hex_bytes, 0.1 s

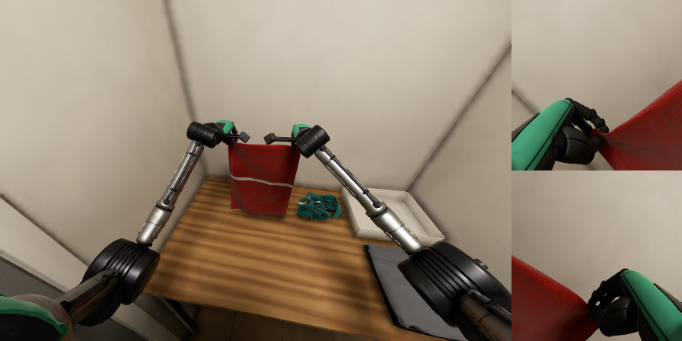R 143 304 554, 6 87 50, 13 -50 86, 0, tips 16 47 121, 22 59 126, 3 56 125, -13 51 121, -28 53 109. L -96 306 592, 6 87 49, -12 50 -86, 0, tips 17 -48 121, 29 -58 126, 3 -57 125, -13 -52 121, -27 -54 109. Base. Head 9 36. Camera 732, 0 60 80, 100 0 0

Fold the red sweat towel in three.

80276180C800800800FFF8008008008008008008008008008008008008008008007F889080C800800800FFF800800800800800800800800800800800800800800800800800800800800
